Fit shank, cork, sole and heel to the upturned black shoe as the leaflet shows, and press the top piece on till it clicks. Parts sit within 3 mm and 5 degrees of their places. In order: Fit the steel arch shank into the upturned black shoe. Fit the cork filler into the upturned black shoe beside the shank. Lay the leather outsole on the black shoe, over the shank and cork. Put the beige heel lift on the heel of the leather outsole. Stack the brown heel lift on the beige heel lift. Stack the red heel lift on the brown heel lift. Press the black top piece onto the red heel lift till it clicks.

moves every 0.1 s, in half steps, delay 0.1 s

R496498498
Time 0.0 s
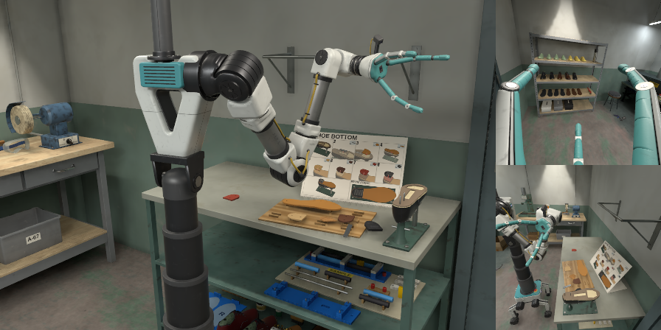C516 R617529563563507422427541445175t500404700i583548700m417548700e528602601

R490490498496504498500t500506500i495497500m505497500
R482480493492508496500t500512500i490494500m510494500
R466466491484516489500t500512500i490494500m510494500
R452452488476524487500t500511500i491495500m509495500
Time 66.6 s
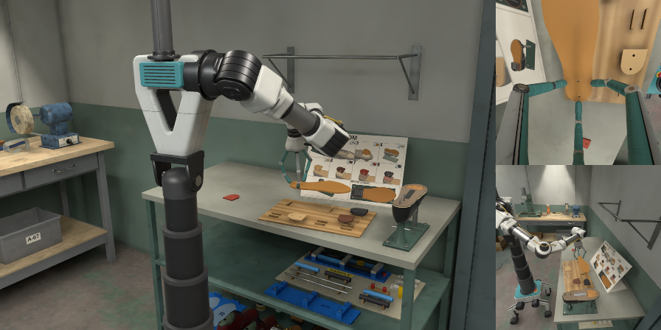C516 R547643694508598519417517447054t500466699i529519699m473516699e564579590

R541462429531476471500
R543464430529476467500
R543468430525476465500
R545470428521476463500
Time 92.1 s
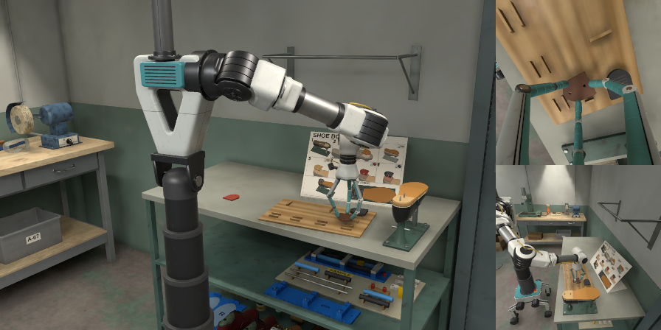C516 R586663653499600501599501514047t500470699i527516699m475515699e579564567

hold
hold
hold
R498482498500500498500
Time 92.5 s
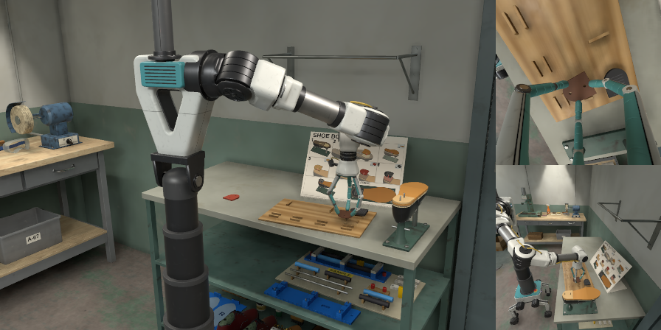C516 R586662653499600501599501514047t500471698i527516699m475515699e579563567

R498468496504500494500
R500448488513502486500
R501440482521504477500
R501436476529504471500
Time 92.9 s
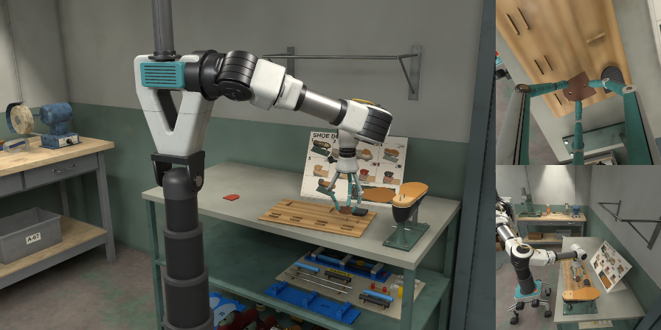C516 R587655653506600507599493513047t500471698i527516699m475515699e581559561

R501440472531504467500
R505446470531504465500
R507450468531504465500
R509452466531506465500
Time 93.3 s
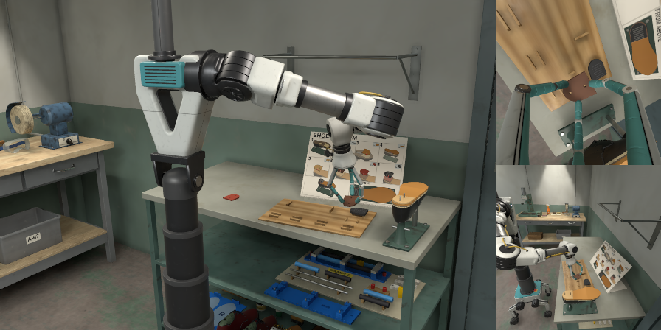C516 R590646649526593525596472507047t500471698i527516699m475515699e583552546

R511450460529506465500
R522440451523508469500
R532430439517510475500
R547422426509514482500
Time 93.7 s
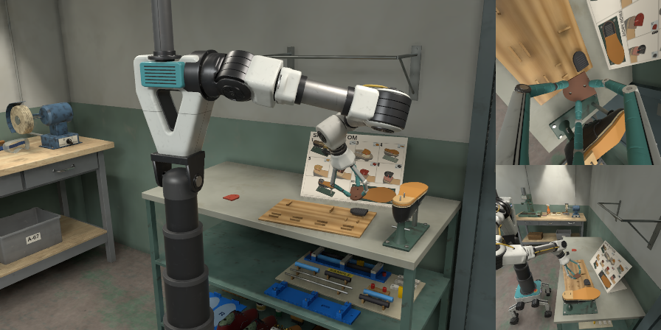C516 R595636642544582537589454497047t500471698i527516699m475515699e583545534

R555422416500516490500
R561428414492516502500
R561438416486516511500
R557450428479514523500
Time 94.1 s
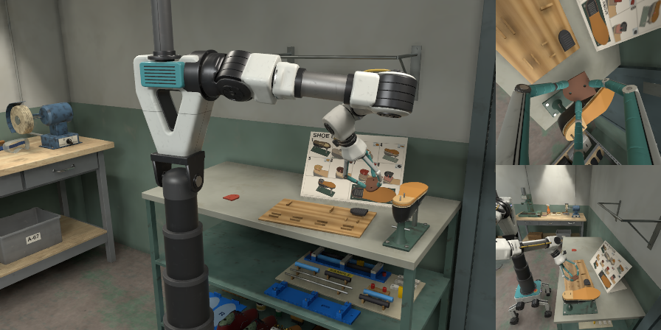C516 R606624627548582531587453490047t500471698i527516699m475515699e581533522

R550462440477510531500
R546472452475508537500
R544478456476506541500
R542484456476506543500
